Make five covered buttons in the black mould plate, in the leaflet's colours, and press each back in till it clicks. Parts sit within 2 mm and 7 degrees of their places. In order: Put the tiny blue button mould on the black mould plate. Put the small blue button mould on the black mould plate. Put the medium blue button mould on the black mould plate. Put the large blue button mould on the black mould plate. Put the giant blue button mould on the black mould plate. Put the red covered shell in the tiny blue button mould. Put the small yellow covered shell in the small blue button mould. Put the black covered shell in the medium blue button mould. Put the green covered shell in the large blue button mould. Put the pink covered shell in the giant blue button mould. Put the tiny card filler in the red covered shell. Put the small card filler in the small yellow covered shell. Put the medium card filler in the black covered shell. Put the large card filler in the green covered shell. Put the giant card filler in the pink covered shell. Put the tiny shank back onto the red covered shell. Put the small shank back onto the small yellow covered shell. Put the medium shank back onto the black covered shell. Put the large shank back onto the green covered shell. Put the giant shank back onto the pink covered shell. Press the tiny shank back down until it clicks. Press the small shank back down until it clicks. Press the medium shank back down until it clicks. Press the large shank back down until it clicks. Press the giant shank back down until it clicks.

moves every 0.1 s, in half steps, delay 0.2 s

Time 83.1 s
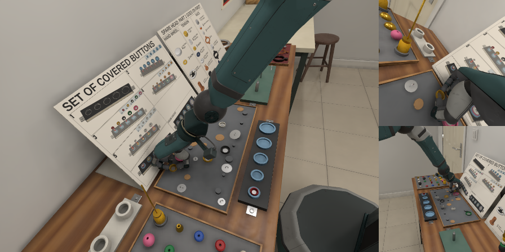C543 R475617332497600500400497499011t518527606i518562607m506544573e563498336

Rt500502500m500500497
Rm500500497
Rm500500497
hold
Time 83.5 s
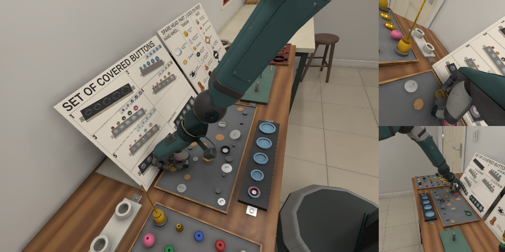C543 R475617332497600500400497499009t518529606i518563608m507544569e563498336

R500496500
R500488500
R502476499t500502499i501496499
R506468500
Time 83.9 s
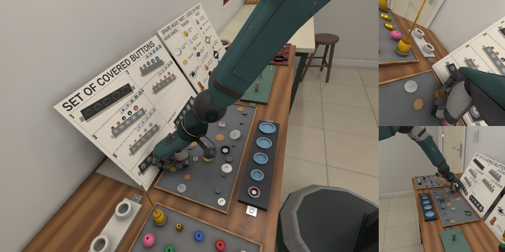C543 R475616332497600500400497499009t518529606i518562608m507544567e563498336

R523464497
R540468492
R560478488500498500500
R576490485
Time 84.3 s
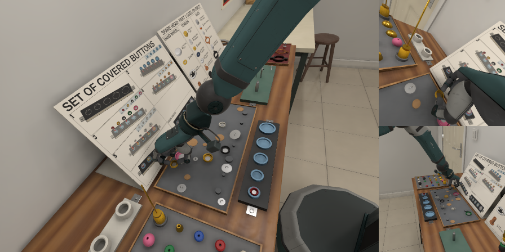C543 R478610331497600500400497499008t518530606i518563608m507544567e565492336

R586496483499496498500
R592498481499496498500
R596500480500494500500
R596502480
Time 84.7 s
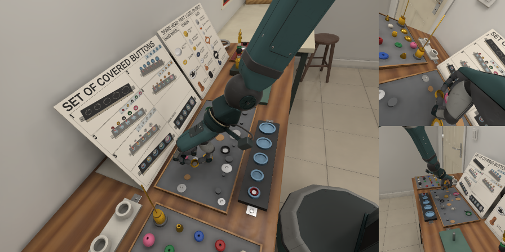C543 R494607328496600500400496497008t518530606i518563608m507544567e569481335

R596502480499494498500
R594500480501494497500
R584500482499494498500
R571502483499496498500
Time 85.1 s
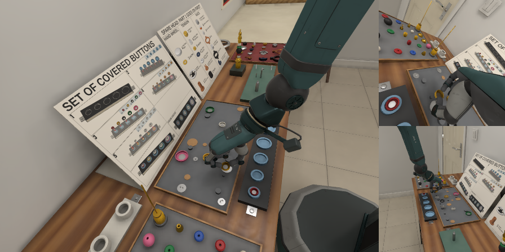C543 R514607324496600500400496493008t518530606i518562608m507544567e574474332

R557506487499496498500
R546508490
R532510493
R517512495500498500500
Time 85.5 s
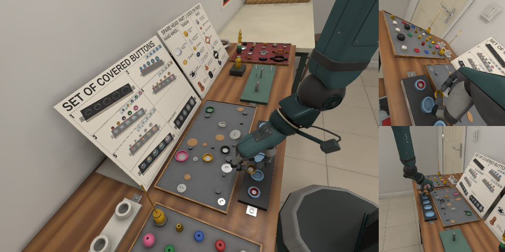C543 R528608321496600500401496490008t518530606i518562608m507544567e577470330

R507510497
R502506499
hold
hold
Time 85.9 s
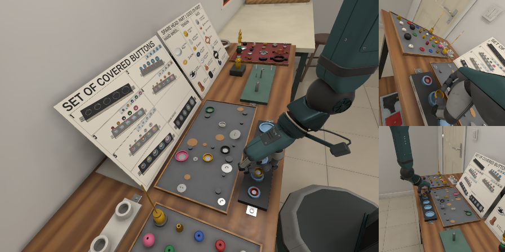C543 R532610320496600500401496489008t518530606i518562608m507544567e576471329

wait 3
R501502502498502501500
R501506502496504502500
R501512502494506500500
R499514503494508500500
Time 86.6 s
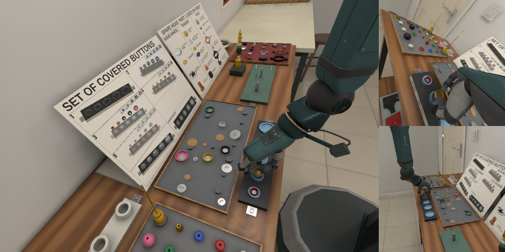C543 R532611321496600499401496490008t518530606i518562608m507544567e576472329

R500512504494508502500
R502510504494508502500
R503508501
R500506500496504502500t499501499i500495497
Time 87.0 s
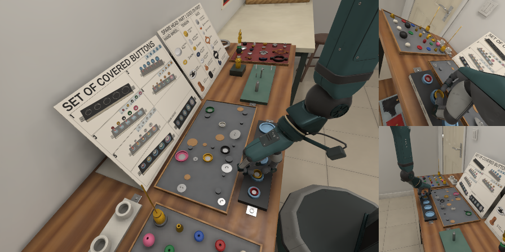C543 R532613321495600495400495496008t518530606i518562608m507544567e574475329

hold
Ri501496498
Rt500501500i500499500
R501498502t500499500i500501501
